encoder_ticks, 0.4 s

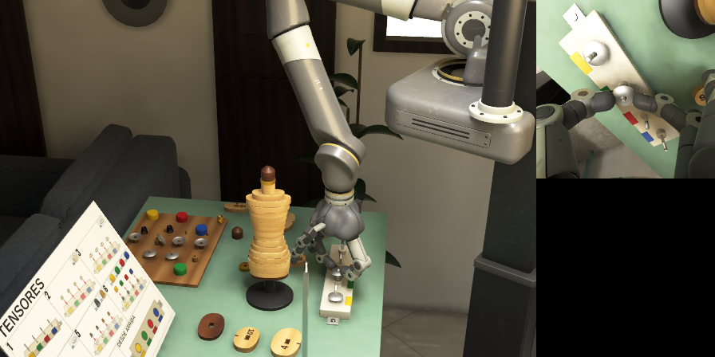R joints -20 71 18 136 44 -36 13, 239 175 54, 0 -1 -100, 99 -15 0, 20, tips 0 -25 158, 30 104 172, 0 19 160, -30 103 172. Torso joints 969. Base. Camera -520 1336 981, 56 -69 -45, -78 -63 -1
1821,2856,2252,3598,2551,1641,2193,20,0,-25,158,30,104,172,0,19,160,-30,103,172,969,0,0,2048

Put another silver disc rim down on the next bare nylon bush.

1822,2877,2249,3585,2545,1633,2197,6,0,-22,156,30,104,172,0,14,158,-30,103,172,969,0,0,2048
